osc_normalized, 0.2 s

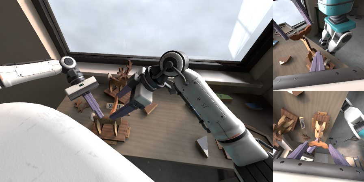R 312 260 236, -31 58 -75, -88 -48 0, 93. L 271 339 146, -16 -75 -64, -98 20 0, 0. Base. Head 35 46. Camera 135 46 590, 57 40 -72, 57 -82 0

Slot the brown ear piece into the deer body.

[-0.001, -0.003, -0.031, 0.000, 0.000, 0.000, -0.26, 0.000, 0.000, 0.000, 0.000, 0.000, 0.000, 1.00, 0.000, 0.000, 0.000, 0.000, 0.000]
